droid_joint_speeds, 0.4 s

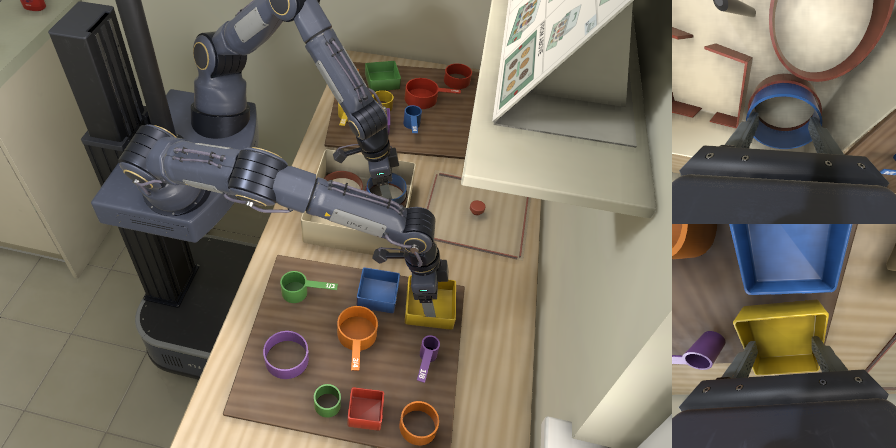R joints 12 63 14 46 -34 59 -2, 709 -285 46, 24 2 -97, -11 99 -1, 78. L joints -33 55 -12 85 -27 41 61, 551 15 48, 24 7 -97, -29 96 0, 72. Torso joints 534. Base. Camera 688 -1044 1143, -16 63 -76, 97 25 0

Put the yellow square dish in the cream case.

[0.00, 0.00, 0.00, 0.00, 0.00, 0.00, 0.00, 0.25, 0.01, 0.05, -0.01, 0.01, -0.01, -0.06, 0.02, 0.32, 0.000, 0.000, 0.000, 0.000]
